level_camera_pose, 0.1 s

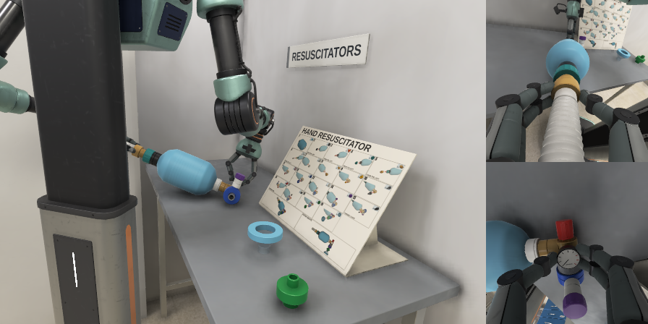R -5 331 1016, -32 94 -14, 94 30 -14, 23, tips 0 -20 143, 12 20 146, -12 20 145. L -372 244 1036, 87 48 -9, 1 -21 -98, 32, tips 0 24 144, 12 -25 146, -12 -24 145. Base. Camera 396, 1 25 97, 100 -4 0
R499583504468594486594530486023t500500500i500500500m500500500 L407561509587548491501479402032t500500500i500500500m500500500 B500500500

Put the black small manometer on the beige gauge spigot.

R498584504468594486594530486009t500536479i500468485m500469485 L407561509587548491501480402017t500461479i500533485m500531486
